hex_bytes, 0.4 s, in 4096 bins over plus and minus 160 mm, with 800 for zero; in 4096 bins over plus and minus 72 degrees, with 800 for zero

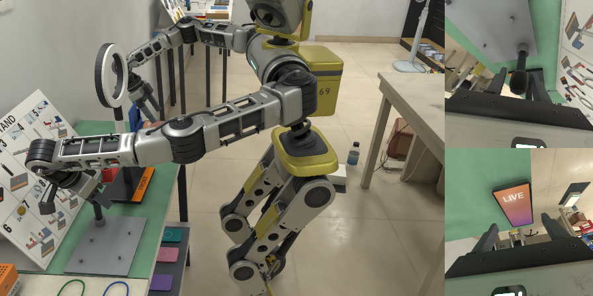R -247 616 1263, 50 87 -2, 3 0 100, 90. L -301 592 723, 29 87 41, -82 0 57, 50. Base. Camera 1472, 1 52 86, 100 -1 0

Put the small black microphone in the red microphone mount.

8008008008008008002DF7FF801801800800800FFF800800800
